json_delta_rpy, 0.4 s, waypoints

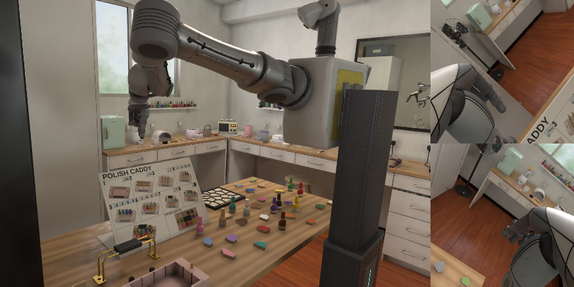R 523 -388 489, 2 0 -100, 100 0 2, 104, tips 9 -10 133, 25 112 135, 6 113 135, -11 113 131. L 555 406 400, 1 0 -100, -94 35 -1, 24, tips 14 -21 134, 17 -75 135, 7 -47 79, -11 -44 71. Base. Camera -398 973 579, 69 -70 -19, -71 -71 3

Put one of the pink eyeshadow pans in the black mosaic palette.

{"right": {"position": {"x": 2.6, "y": -11.7, "z": -0.5}, "rotation": {"roll": 0.0, "pitch": 0.0, "yaw": -0.2}, "middle": {"middle_x": 0.1, "middle_y": 0.0, "middle_z": 0.0}}, "left": {"position": {"x": -112.8, "y": -22.9, "z": -88.9}, "rotation": {"roll": -0.4, "pitch": -0.1, "yaw": -19.6}, "grip": 0.25, "thumb": {"thumb_x": -0.1, "thumb_y": -0.2, "thumb_z": 0.6}, "index": {"index_x": -0.9, "index_y": -4.3, "index_z": 0.7}, "middle": {"middle_x": 0.0, "middle_y": -0.5, "middle_z": 1.3}}, "base": {"forward": -0.1, "left": 0.0, "turn_left": 0.0}}
